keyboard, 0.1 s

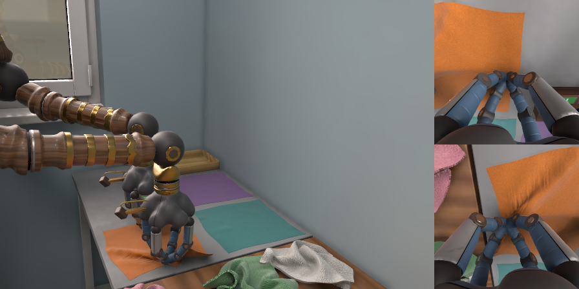R -105 545 805, 0 100 0, 31 0 95, 1, tips 0 -11 175, 9 -1 174, 1 10 175, -10 -2 174. L -189 541 969, 0 100 0, -95 0 30, 4, tips 0 11 180, 11 -1 181, 0 -12 180, -10 0 180. Base. Camera 1341, 1 30 96, 100 -3 0

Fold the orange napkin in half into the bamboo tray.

R> x1 L> x4 thumb 0 -1 2 index -1 1 0 middle 0 3 2 ring 3 0 0
